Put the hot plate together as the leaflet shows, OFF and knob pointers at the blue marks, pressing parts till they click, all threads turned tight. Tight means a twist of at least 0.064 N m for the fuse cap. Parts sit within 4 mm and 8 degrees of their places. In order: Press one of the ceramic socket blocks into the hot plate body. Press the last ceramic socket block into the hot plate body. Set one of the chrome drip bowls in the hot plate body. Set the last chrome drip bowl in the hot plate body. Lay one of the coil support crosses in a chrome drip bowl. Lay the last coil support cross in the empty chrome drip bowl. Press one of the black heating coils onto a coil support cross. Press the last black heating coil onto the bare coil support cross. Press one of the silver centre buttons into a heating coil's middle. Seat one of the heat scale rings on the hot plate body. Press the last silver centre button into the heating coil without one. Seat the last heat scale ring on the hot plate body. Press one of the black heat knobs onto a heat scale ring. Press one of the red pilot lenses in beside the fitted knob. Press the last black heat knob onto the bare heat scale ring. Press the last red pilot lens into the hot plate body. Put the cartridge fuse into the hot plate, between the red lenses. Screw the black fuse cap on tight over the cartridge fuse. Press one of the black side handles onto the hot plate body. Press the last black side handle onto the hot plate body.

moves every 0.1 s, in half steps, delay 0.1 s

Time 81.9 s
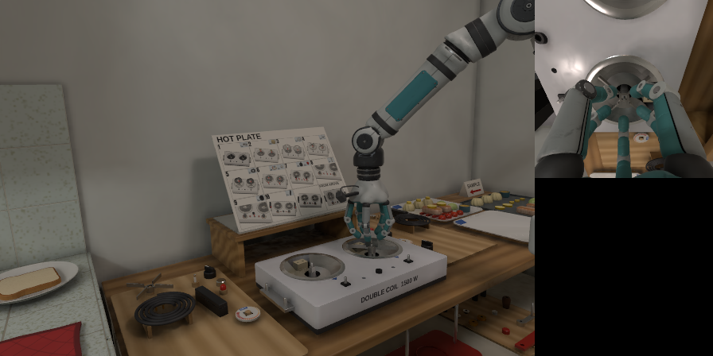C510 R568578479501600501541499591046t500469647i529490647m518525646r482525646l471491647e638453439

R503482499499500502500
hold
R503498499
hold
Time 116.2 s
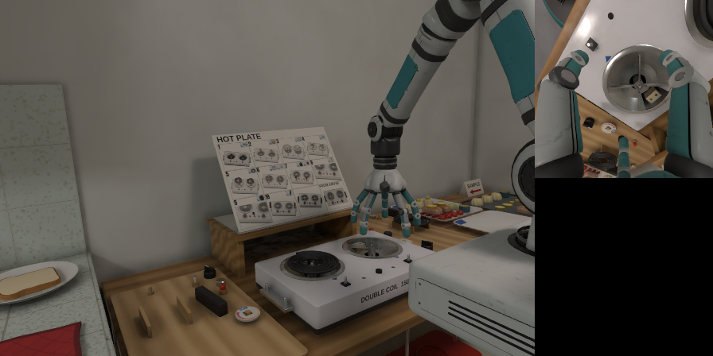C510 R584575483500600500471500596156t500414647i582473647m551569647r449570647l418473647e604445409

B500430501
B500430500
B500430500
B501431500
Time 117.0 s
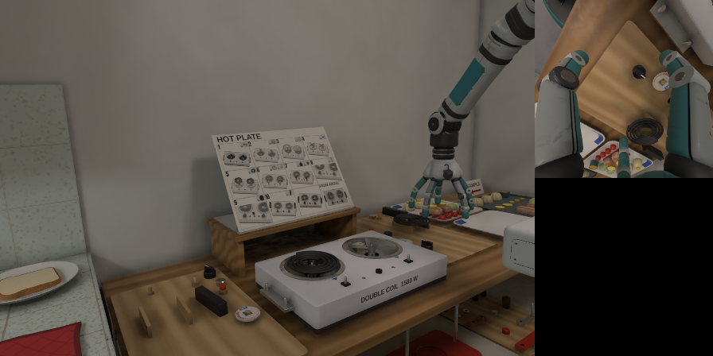C510 R637575513500600500470500595156t500414647i582473647m551569647r449570647l418473647e657445439

B500447500
B500452500
B500457500
B501463500
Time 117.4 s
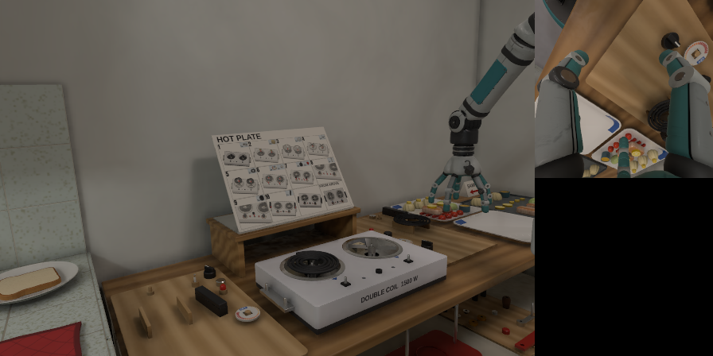C510 R658575524500600500470500595156t500414647i582473647m551569647r449570647l418473647e676445450

B501469500
B500476500
B500483500
B500490500
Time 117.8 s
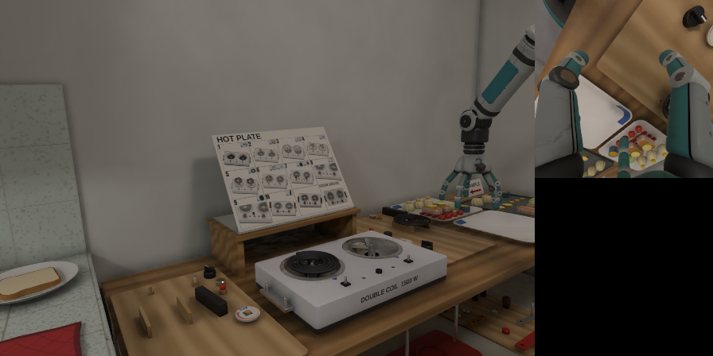C510 R667575529500600500470500595156t500414647i582473647m551569647r449570647l418473647e686445455

hold
hold
R479504513
R457510530
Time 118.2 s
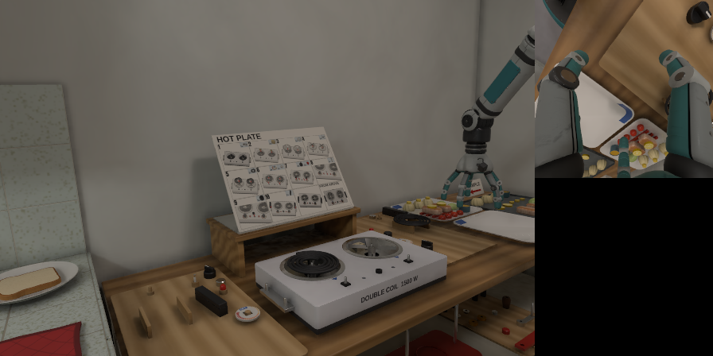C510 R665575530500600500470500595156t500414647i582473647m551569647r449570647l418473647e685446457

R435516548
R418520561
R409522568
R408524566502498501500
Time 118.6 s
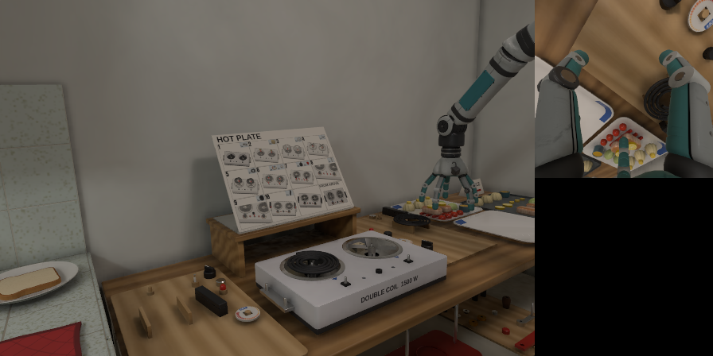C510 R647580544501600499470501595156t500414647i582473647m551569647r449570647l418473647e676455469

R415524562
R424524555
R446526540
R467528525
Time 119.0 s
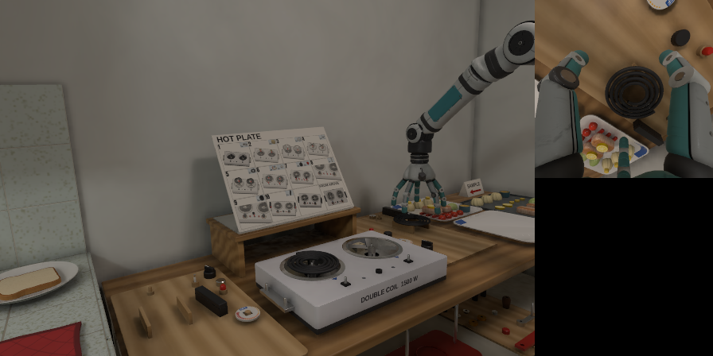C510 R630586556501600499470501595156t500414647i582473647m551569647r449570647l418473647e667467479

R487524511
R499518502
R503508499
hold
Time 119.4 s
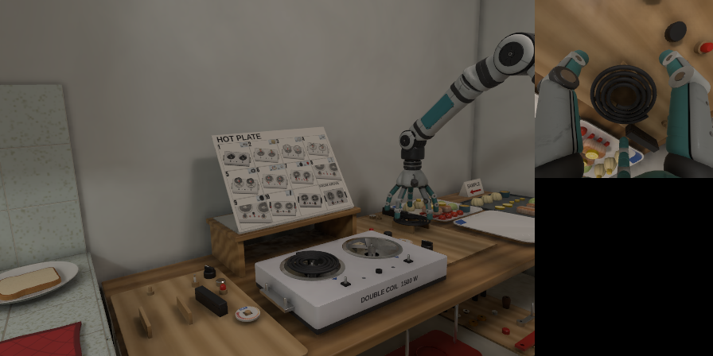C510 R628591557500600500469500595156t500414647i582473647m551569647r449570647l418473647e665470481

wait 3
R503498499
R504498500
hold
hold
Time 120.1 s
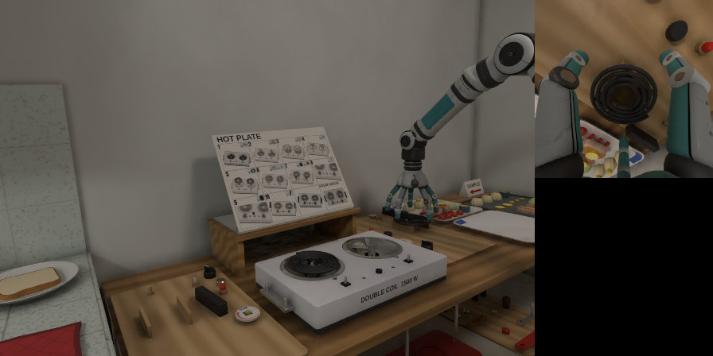C510 R628591557500600500469500595156t500414647i582473647m551569647r449570647l418473647e666470482

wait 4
R501516503
R500534507t500501500i499501500m499499500r501499500l502500500
R500538507t500502500i496501501m497497501r503497501l504501501
R501528503t500510502i486505503m491488503r509488503l514505503
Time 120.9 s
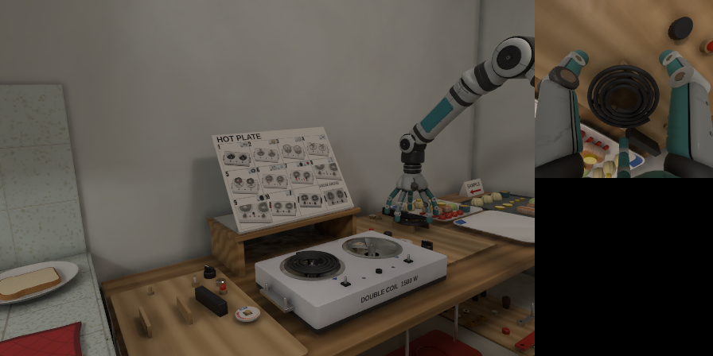C510 R628596558500600500469500595155t500414647i581474647m550569647r450569647l419474647e664474484

R503512499t500501500i499500500m499499500r500499500l501500500
Rt500506502i492503502m494492502r505492502l509503502
R504498498t500496499i506498498m504506498r496505498l493498498
Rt500500498i501500498m500501498r500501498l499500498
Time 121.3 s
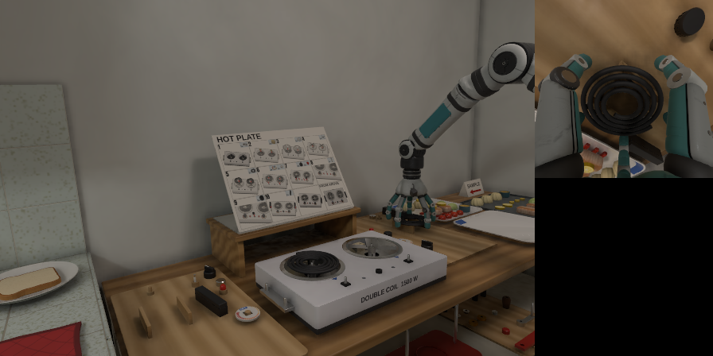C510 R628598559500600500469500595140t500420648i574476649m545562648r454562649l427476649e664475485

Rt500502498i501500498m500501498r500501498l499500498
Rt500506499i498501499m499498499r502498499
Rt500506500i496501500m498496500r502496500l504501500
Rt500505500i496501500m497496500r503496500l504501500
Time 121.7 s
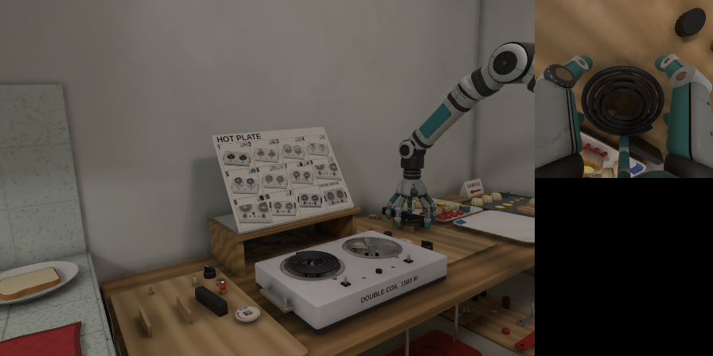C510 R628599558500600500469500595139t500423646i575476647m545563647r455563647l426476647e664475485

Ri496501500m497496500r503496500l504501500
Ri496501500m497496500r503496500l504501500
R501498498t500502500i496501500m500501500r500501500l504502500
Rt500498500i496501500l500501500
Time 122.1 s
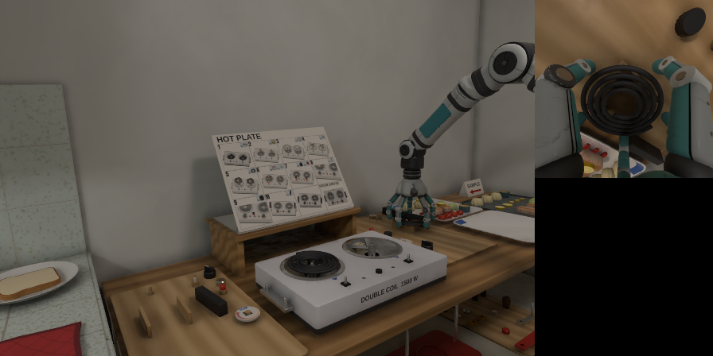C510 R628599558500600500470500595133t500426647i569477647m544561646r456561646l430478647e664475485

Rt500502501i495502501m495494501r505494501l506502501
Rt500512501i482506501m487482501r513482501l519506501
Rt500522500i469510498m479472498r521471498l532510498
Rt500524499i465512497m477470497r523469497l536512497
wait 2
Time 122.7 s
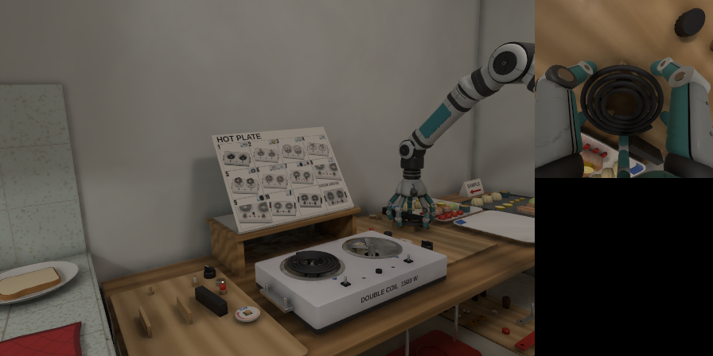C510 R628599558500600500469500595127t500429647i567478647m543557647r457558647l432478647e664475485

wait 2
R503474499
R499452495
R481444473
R462450446
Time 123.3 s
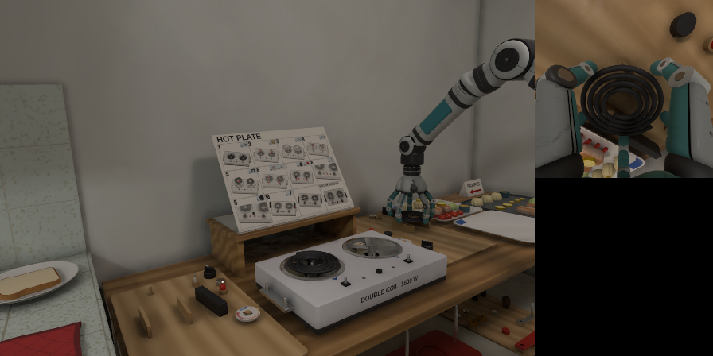C510 R626591556500600500470500595127t500429647i567478647m543557647r457558647l432477647e665470481

R446460426
R437474414m477471497r524471497l535513497
R432484409
R434484410
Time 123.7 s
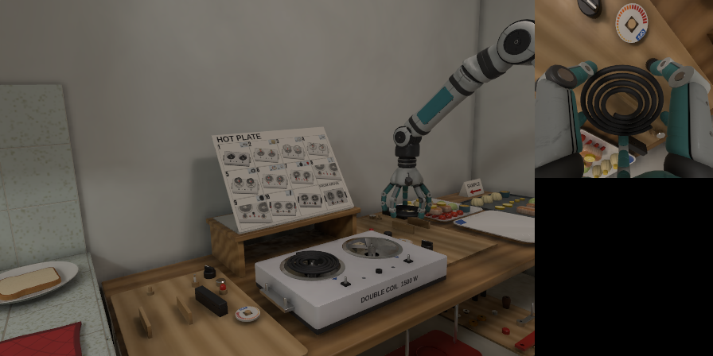C510 R615585540500600500470500595127t500429647i567478647m543558647r458558647l432478647e660462470

R434484410
R435484409
R435486409
R434486410
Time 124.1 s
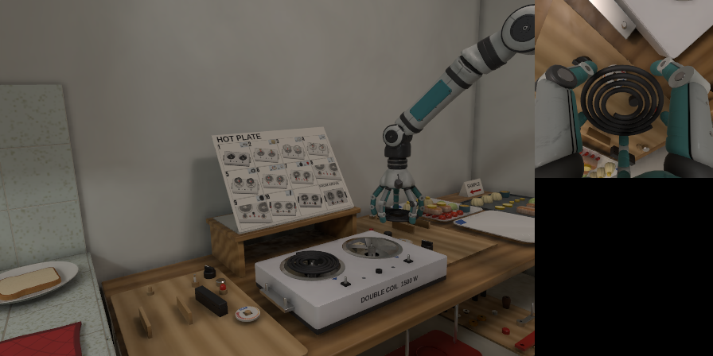C510 R599582520500600500470500595127t500429647i567478647m543558647r458558647l432478647e655458460

R434486410
R434484410
R436486411
R436490411
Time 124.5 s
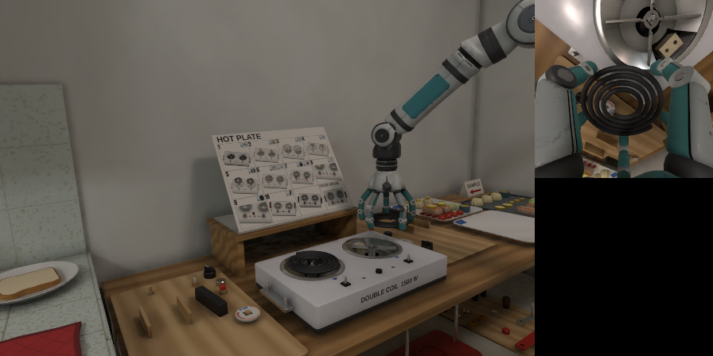C510 R584580500501600500470500595127t500429647i567478647m543558647r458558647l432478647e650456451

R442492417i466512497m476471497l535512497
R449494429
R465502449
R480512467
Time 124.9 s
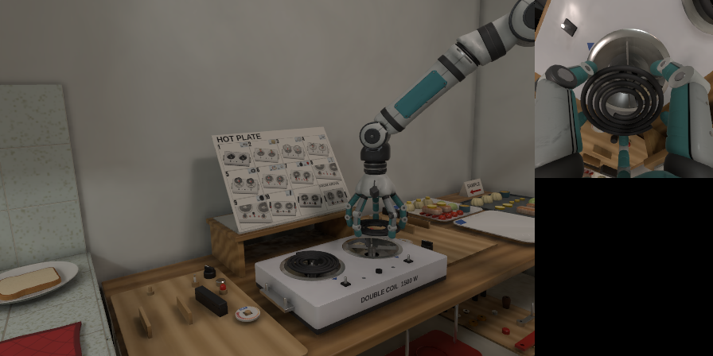C510 R571579483501600500470500595127t500429647i567478647m543558647r458558647l432478647e645457445

R490514485
R499512497
R503506499
Rm475472497
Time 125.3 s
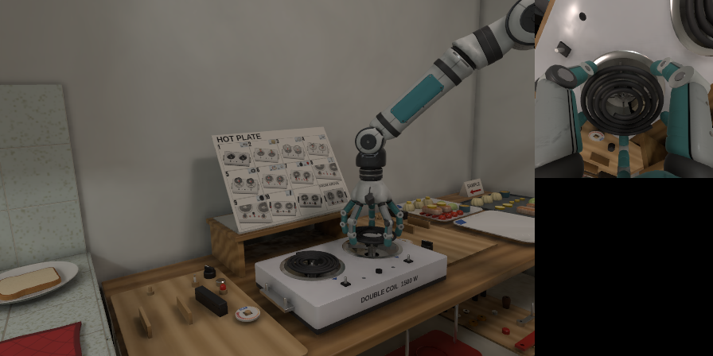C510 R569583480500600500470500595127t500429647i567478647m543558647r458558647l432478647e643459445

hold
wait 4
R504500500
R505502503
R505504503
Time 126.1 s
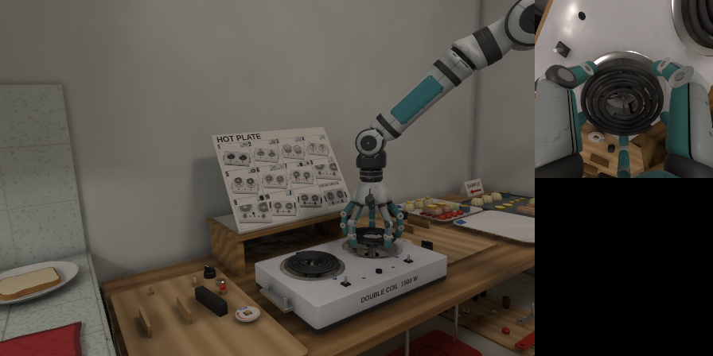C510 R569583480500600500469500595127t500429647i567478647m542558647r458558647l432478647e643459445

R504504500
R503506499
R503506499
R503508499
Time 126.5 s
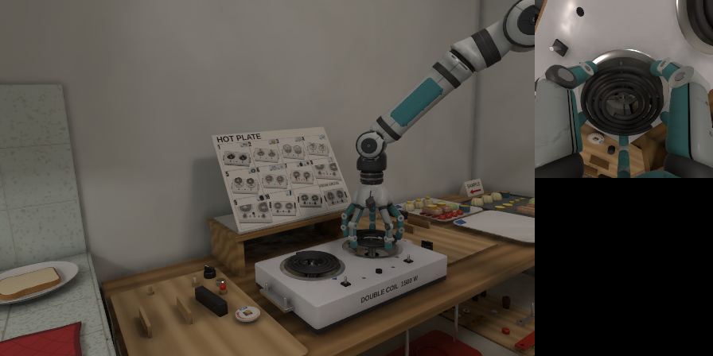C510 R569585481500600500469500595127t500429647i567478647m542558647r458558647l432478647e642460445

R503508499
R503508499
R503506499i466513497r525472497
R503504499
